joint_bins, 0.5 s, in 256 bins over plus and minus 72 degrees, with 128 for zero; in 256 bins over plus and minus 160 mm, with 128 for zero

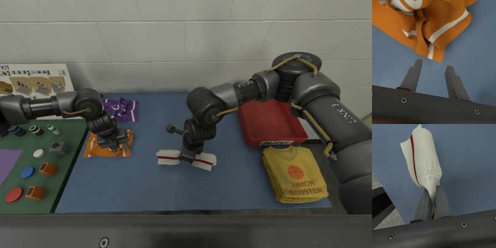R joints 84 6 -102 118 -70 -19 121, 375 9 945, 5 23 -97, 98 -22 0, 9. L joints 76 44 -102 108 -72 -16 -9, 444 302 869, 0 0 -100, 32 -95 0, 42. Torso joints 824. Base. Head 0 54. Camera 123 0 1509, 58 0 -81, 0 -100 0

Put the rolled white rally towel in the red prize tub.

136 147 126 133 129 131 140 10 128 128 128 128 128 128 128 98 129 128 128 128 128 128
